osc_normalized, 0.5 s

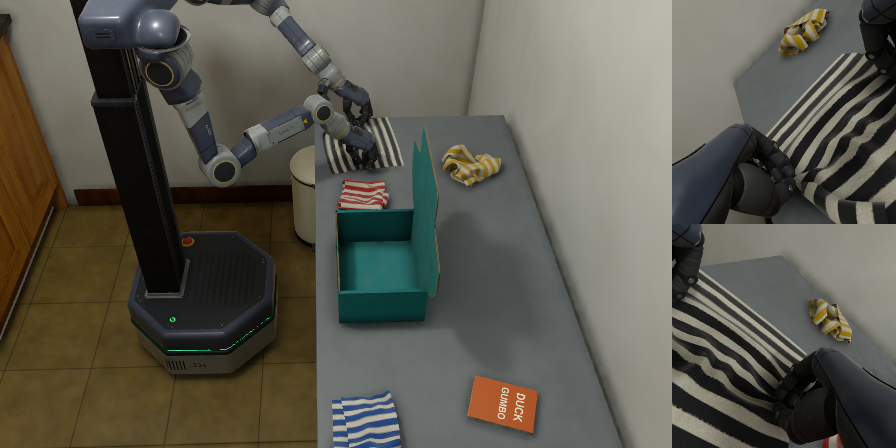R 544 -62 813, 4 1 -100, 99 14 4, 1, tips 16 42 121, 21 57 124, 4 59 124, -13 56 122, -28 58 109. L 540 130 814, 4 -1 -100, -99 13 -4, 0, tips 16 -43 122, 21 -57 125, 4 -59 125, -12 -55 121, -28 -57 109. Base. Camera 448 -1612 2044, 1 72 -69, 100 -2 0

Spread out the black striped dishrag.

[-0.004, -0.005, 0.076, 0.000, 0.000, 0.000, 1.00, 0.000, 0.000, 0.000, -0.004, -0.011, 0.002, 0.000, -0.007, 0.001, 0.000, -0.006, 0.000, -0.001, -0.009, 0.000, -0.004, 0.003, 0.068, 0.000, 0.000, 0.000, 1.00, 0.001, -0.007, -0.003, -0.005, 0.008, -0.003, 0.000, 0.009, -0.005, 0.000, 0.000, 0.000, -0.001, 0.009, 0.000, 0.000, 0.000, 0.000]
